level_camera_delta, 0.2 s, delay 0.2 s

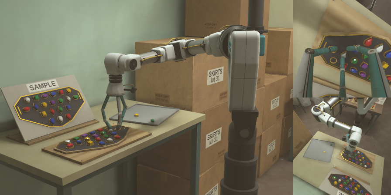R -138 524 1644, -1 100 0, -62 0 -78, 35, tips 0 -23 199, 20 11 199, -22 15 202. Base. Camera 569, 0 23 97, 100 0 0

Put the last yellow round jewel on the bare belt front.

R530482600500486499498t500500500i500499500m501497498 B500500500
